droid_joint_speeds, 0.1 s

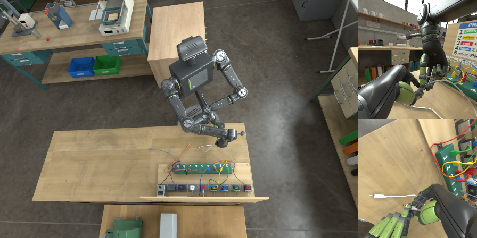R joints 80 11 -88 58 81 -106 66, 487 -89 87, -75 -2 -66, 61 -42 -67, 6, tips 15 33 125, 24 56 125, 6 52 126, -10 40 66, -21 39 60. L joints 55 8 -100 104 -19 -100 146, 471 -74 79, 65 -43 -62, -72 -61 -34, 0, tips 16 -36 124, 16 -57 126, 7 -45 63, -10 -43 56, -22 -42 51. Torso joints 469. Base. Camera 863 -439 1492, -44 12 -89, 52 84 -15

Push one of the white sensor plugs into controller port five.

[0.00, 0.00, 0.00, 0.00, 0.00, 0.00, 0.00, 1.00, 0.000, 0.023, -0.005, 0.000, 0.000, 0.000, 0.001, -0.009, -0.007, 0.000, 0.000, 0.000, -0.002, 0.000, -0.011, 0.00, 0.00, 0.00, 0.00, 0.00, 0.00, 0.00, 1.00, 0.000, 0.000, 0.000, 0.000, 0.000, 0.000, 0.000, 0.000, 0.000, 0.000, 0.000, 0.000, 0.000, 0.000, 0.000, 0.000, 0.000, 0.000, 0.00]
